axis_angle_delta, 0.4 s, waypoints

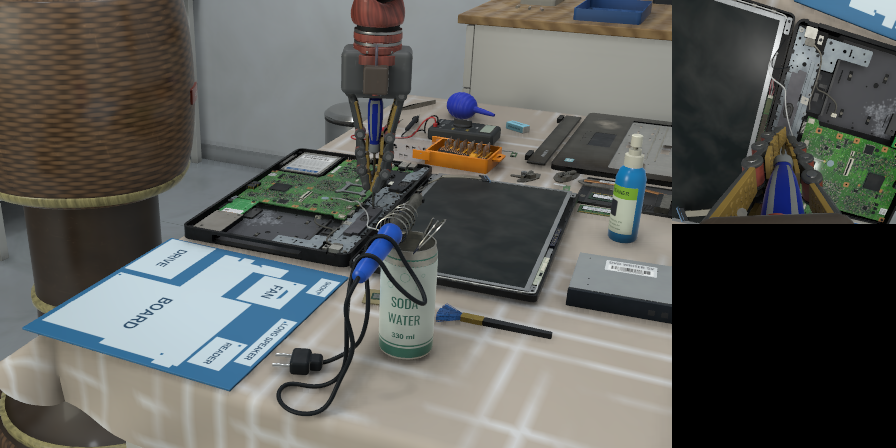R 495 -349 70, -1 1 -100, -99 10 1, 11. Base. Camera 416 -1443 457, 2 92 -39, 100 -2 1

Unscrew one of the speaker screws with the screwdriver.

position: 0.1 0.0 0.2; rotation: -0.03 0.01 -1.00 21.6; gripper: 0.1
base: 0.0 0.0 0.0
